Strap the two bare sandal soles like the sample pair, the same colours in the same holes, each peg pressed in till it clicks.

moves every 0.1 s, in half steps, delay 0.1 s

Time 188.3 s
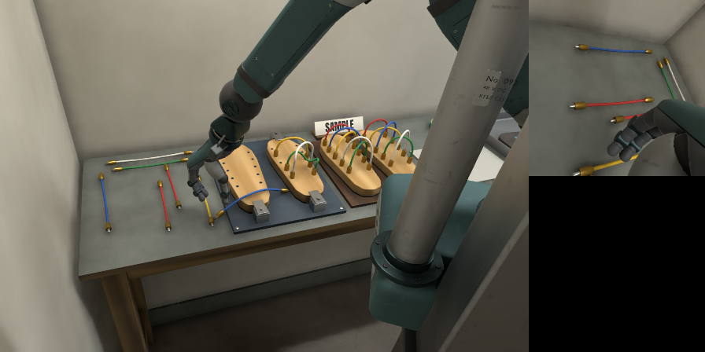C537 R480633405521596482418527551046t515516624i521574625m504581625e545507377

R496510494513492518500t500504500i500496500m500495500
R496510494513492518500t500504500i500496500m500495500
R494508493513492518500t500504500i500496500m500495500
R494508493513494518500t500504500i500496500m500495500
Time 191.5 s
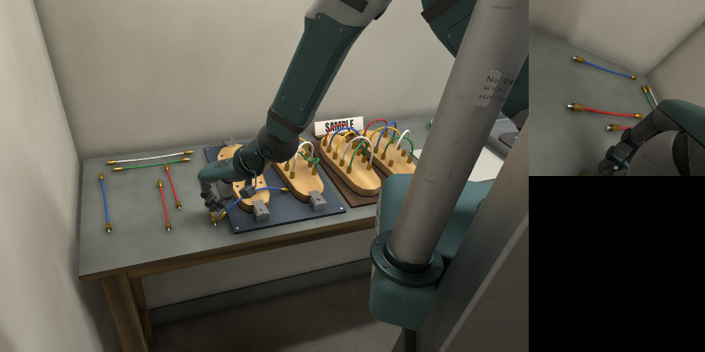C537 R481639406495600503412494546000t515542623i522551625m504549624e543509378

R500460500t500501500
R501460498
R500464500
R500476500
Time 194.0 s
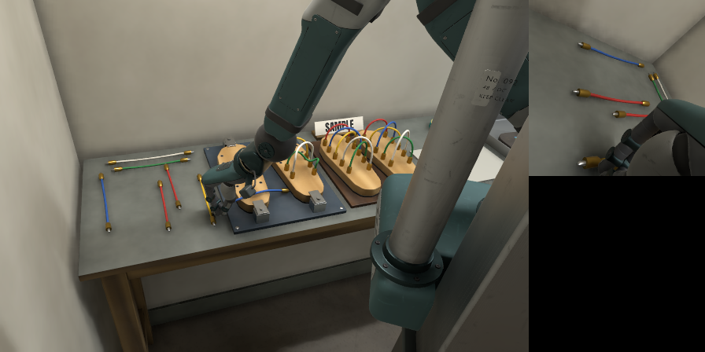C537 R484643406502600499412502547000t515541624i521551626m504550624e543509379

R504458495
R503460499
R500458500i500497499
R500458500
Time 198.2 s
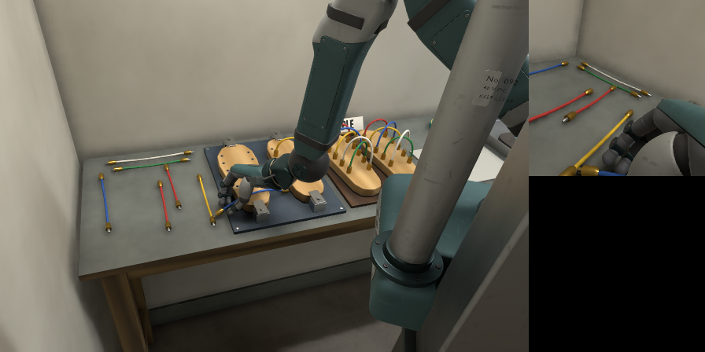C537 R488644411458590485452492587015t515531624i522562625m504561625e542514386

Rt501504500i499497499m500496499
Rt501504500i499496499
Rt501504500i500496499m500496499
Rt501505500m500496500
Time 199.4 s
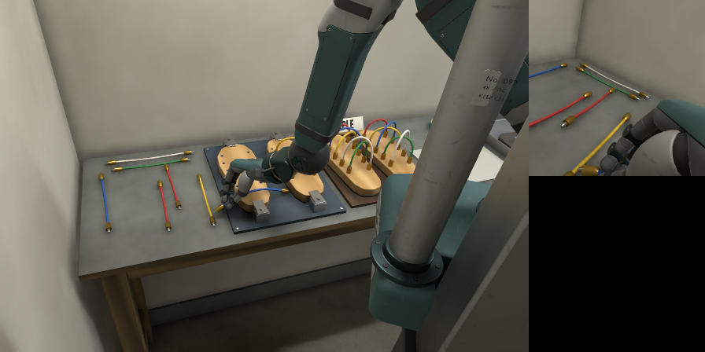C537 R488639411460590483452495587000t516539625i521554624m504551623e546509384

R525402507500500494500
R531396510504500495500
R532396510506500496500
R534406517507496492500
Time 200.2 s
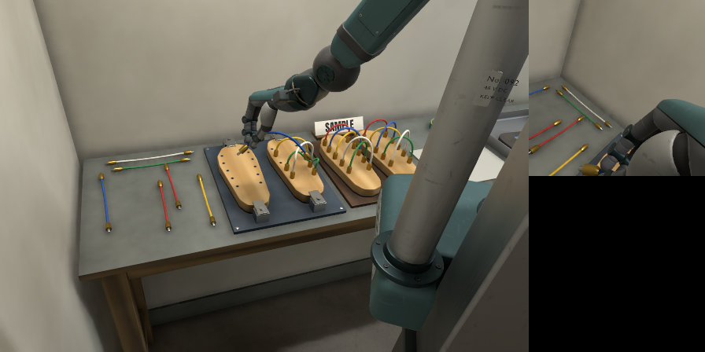C537 R500603418475596490445495583000t516539625i521554625m504551623e575486368

R518494541511476470500
R520496544513474473500
R523500545514474475500
R526506549518472477500
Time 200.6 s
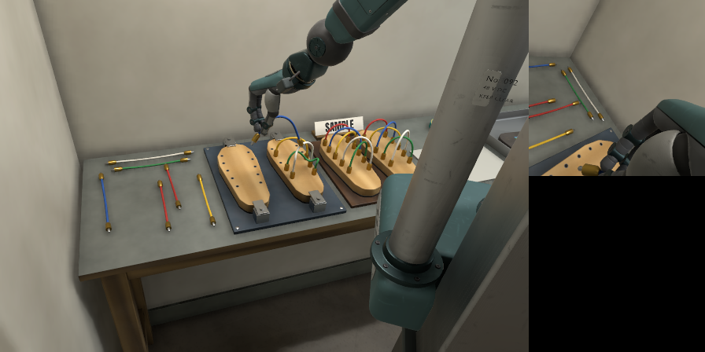C537 R505601427496600496431500572000t516539625i521554625m504551623e576486370

R527512551519472479500
R529516552520472482500
R529518554522472483500
R531522553522472483500
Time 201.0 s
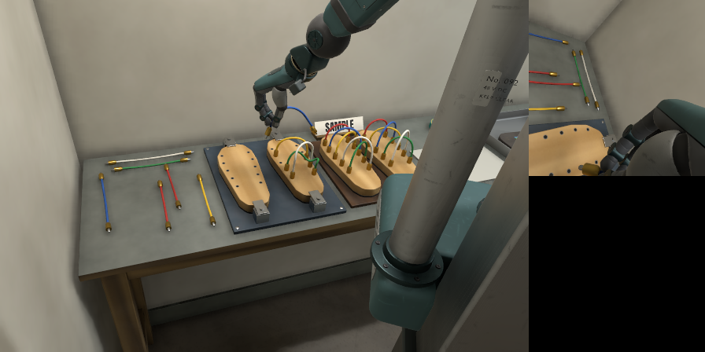C537 R511603437511599509418504557000t516539625i521554625m504551623e575488374

R530528555522472483500
R527546547518478486500
R521568536514486491500
R515580523510494497500
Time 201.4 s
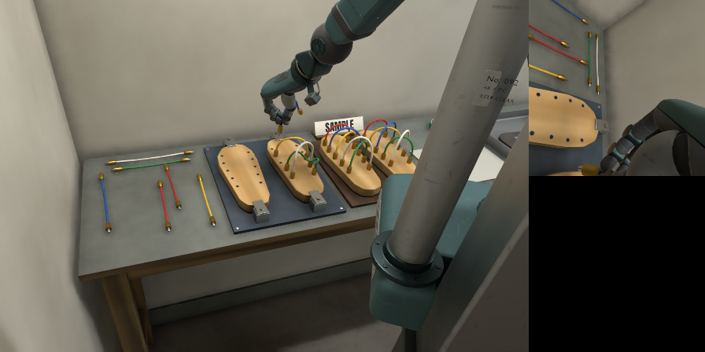C537 R516608447519595525410507543000t516539625i521554625m504551623e572491381

R508576512506498500500
R504562506504500501500
R503548503
R502532501
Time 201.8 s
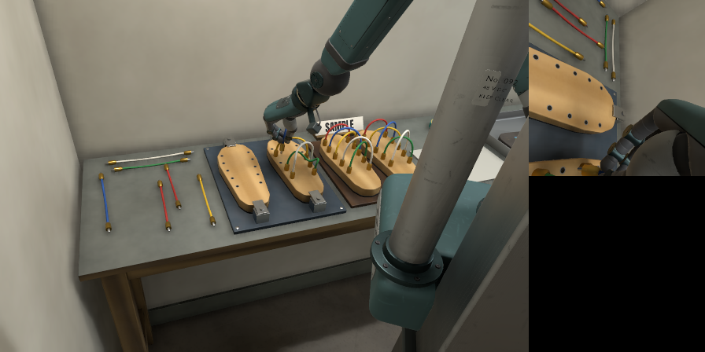C537 R519625452520593531408507539000t516539625i521554625m504551623e566499390

hold
hold
hold
R500500500
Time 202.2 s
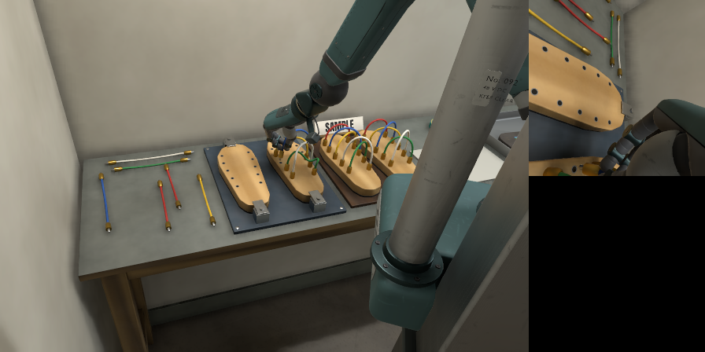C537 R519629452520593531408506539000t516539625i521554625m504551623e564501392

hold
hold
hold
hold
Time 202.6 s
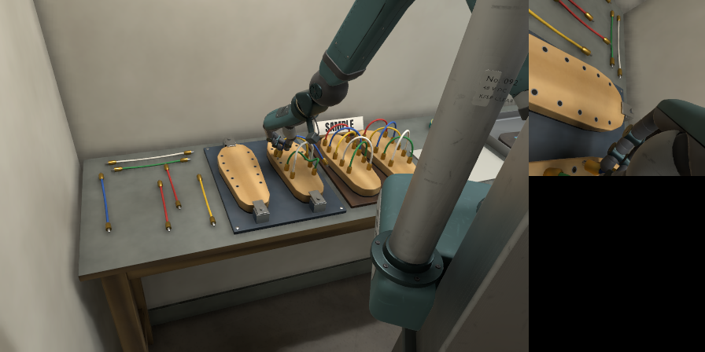C537 R519629452520593531408506539000t516538625i521554625m504551622e564501393

hold
hold
hold
hold
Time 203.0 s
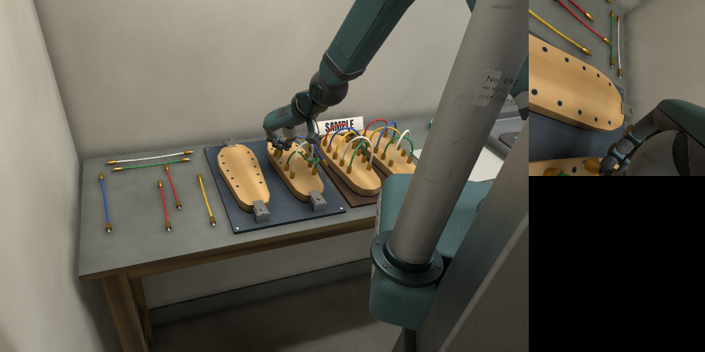C537 R519629452520593531408506539000t516538625i521554625m504551622e564501393

hold
hold
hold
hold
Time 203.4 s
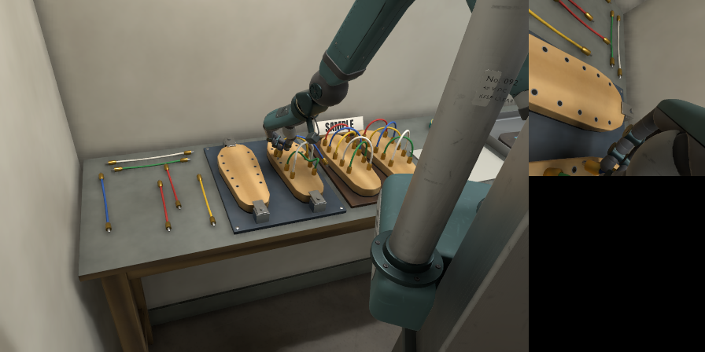C537 R519629452520593531408506539000t516538625i521554625m504551622e564501393

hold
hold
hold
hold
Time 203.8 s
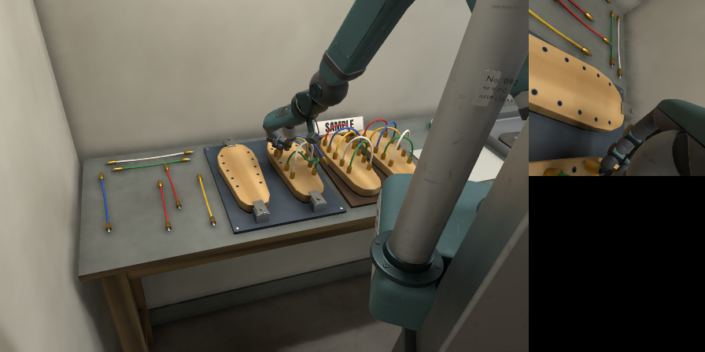C537 R519629452520593531408506539000t516538625i521554625m504551622e564501393

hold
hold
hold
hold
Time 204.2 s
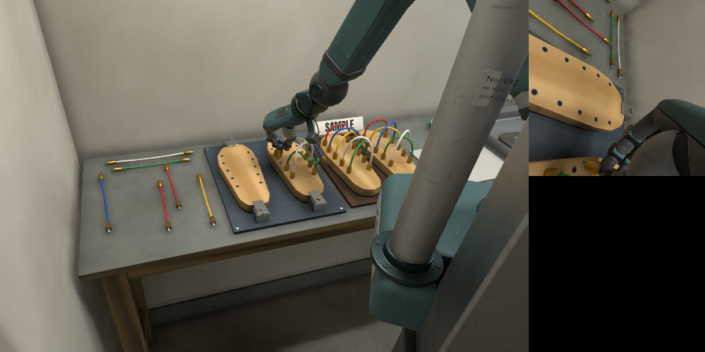C537 R519629452520593531408506539000t516538625i521554625m504551622e564501393

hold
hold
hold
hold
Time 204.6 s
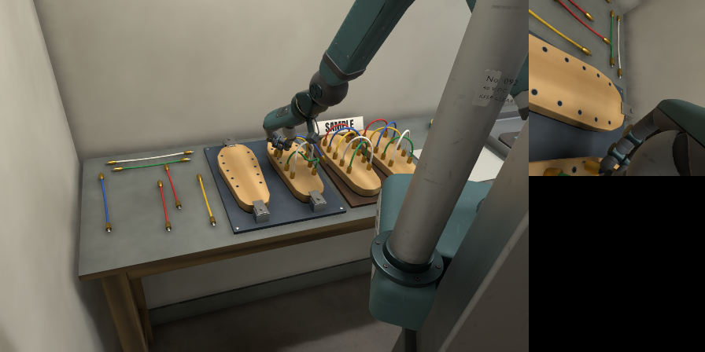C537 R519629452520593531408506539000t516538625i521554625m504551622e564501393

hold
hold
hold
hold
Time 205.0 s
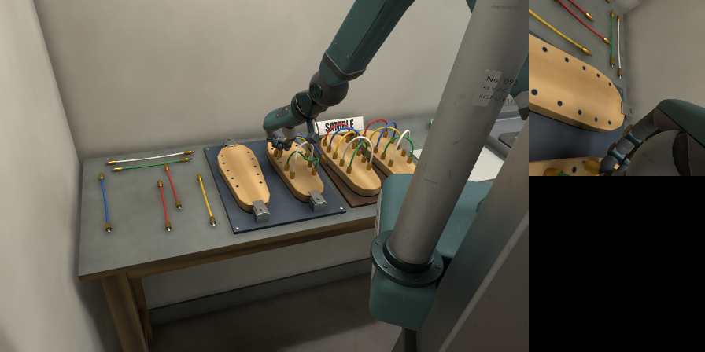C537 R519629452520593531408506539000t516538625i521554625m504551622e564501393

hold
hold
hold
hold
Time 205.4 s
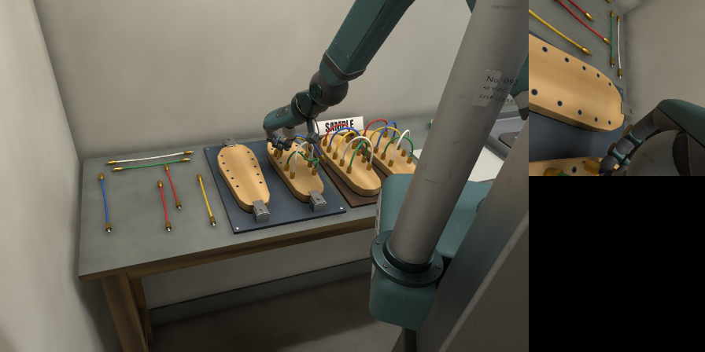C537 R519629452520593531408506539000t516538625i521554625m504551622e564501393

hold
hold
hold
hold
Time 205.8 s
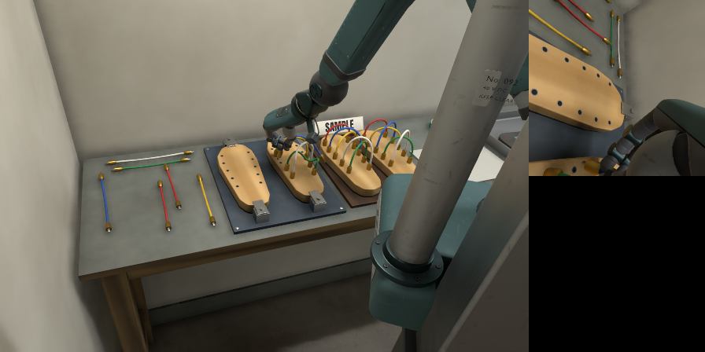C537 R519629452520593531408506539000t516538625i521554625m504551622e564501393

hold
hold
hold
R510502495
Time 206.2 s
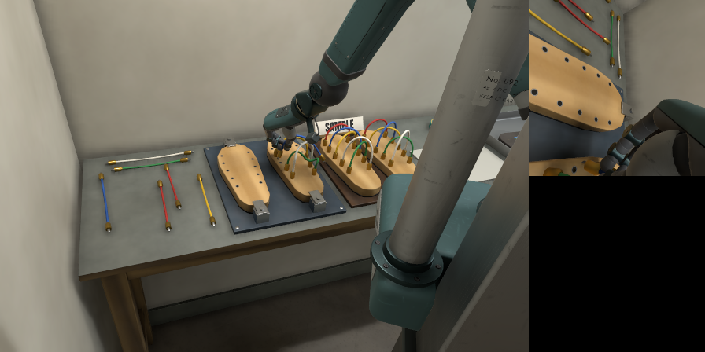C537 R519629452520593531408506539000t516538625i521554625m504551622e564501393

R518506492500502500500
R516510493
R504510500
R499512504
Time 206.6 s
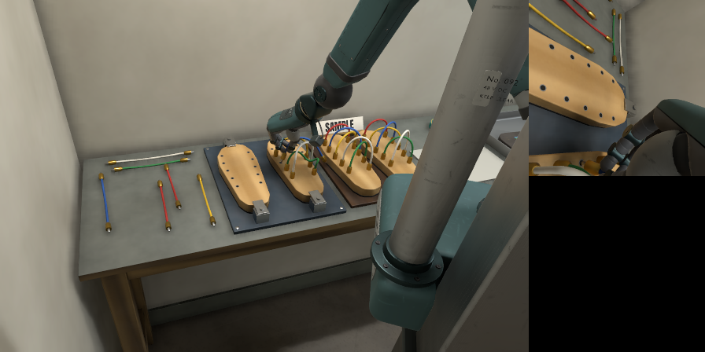C537 R521630451520593531409506540000t516538625i521554625m504551622e565501393

R499510504
R496508500497506503500
R493506497492512505500i500494498
R489506496486518509500
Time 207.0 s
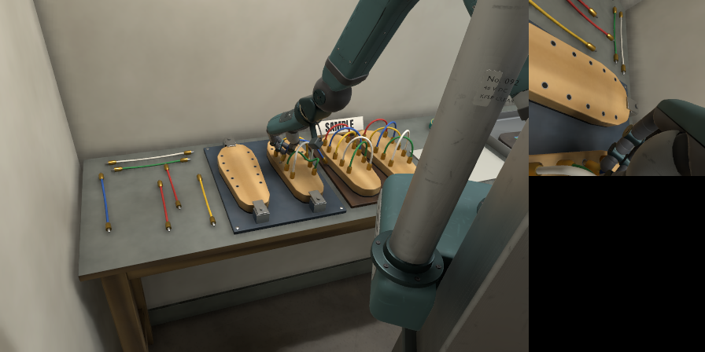C537 R521632451520593530409506541000t516538625i521554624m504550622e564502394

R489506496483524511500
R490504498484528513500i499497499
R494504500483530515500
R497502501485532516500
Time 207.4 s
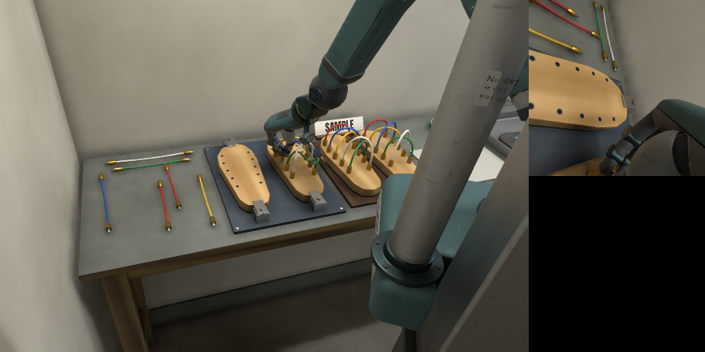C537 R518632450516597518416504554000t515538625i521550623m504550622e563503394

R501502503485532516500
R504502501487532517500i500499499
R504502501487530517500
R504502501492520510500
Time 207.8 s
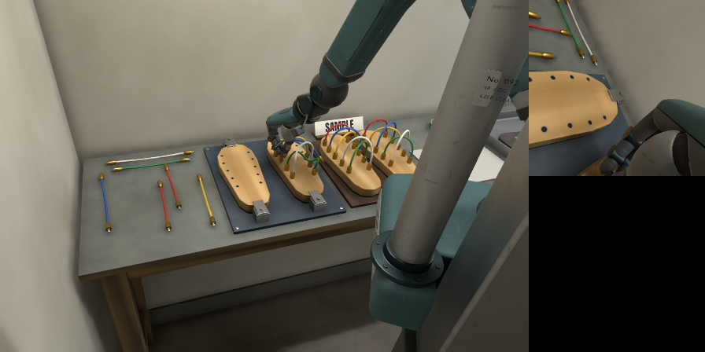C537 R518632450507600506430501571000t515538625i520550623m504550622e564503395

hold
hold
hold
R504510500
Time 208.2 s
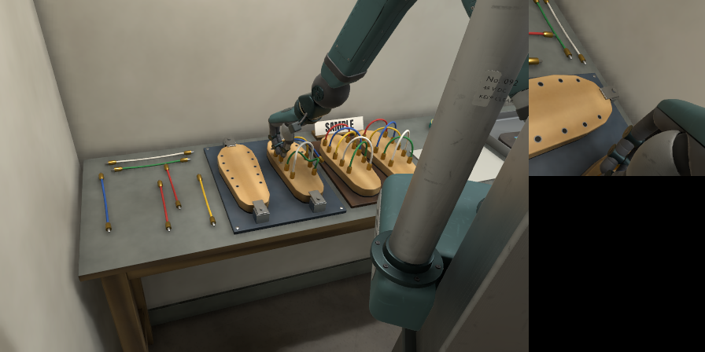C537 R518632450503600502436500577000t515538625i521551623m504551622e564503395

R505518498
R505520498500502500500
R503518497t501503499
Rt500505498
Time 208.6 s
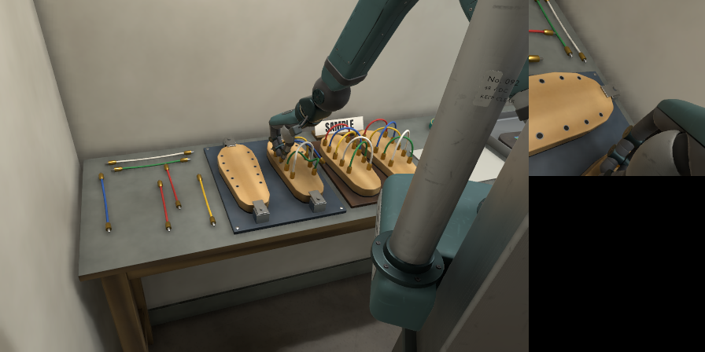C537 R518634450502600502436499577000t516538625i521550623m504549621e564504396

R503514499m500501501
Rt500507497m500502502
Rt500509497m500503502
R503512497498500499500t500511496
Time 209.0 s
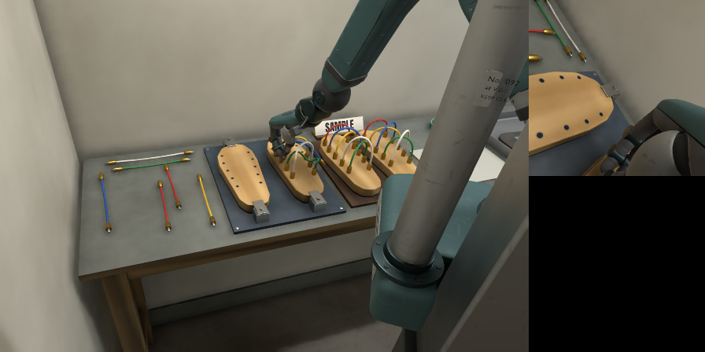C537 R518634450502600503436499577000t516539624i521551623m504549621e564504396

hold
R501512498
R498508499
R498512499
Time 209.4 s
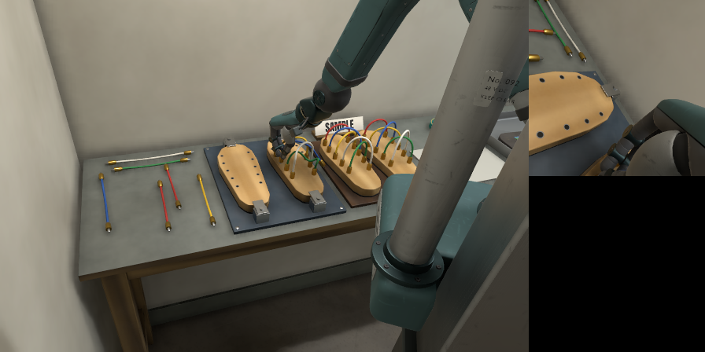C537 R518634450502600503436499577000t516540624i521552623m504550622e564504396

R499518497
R501524496t498501500
R501526496t498502500i500497499
R501526496t498502500m500502501
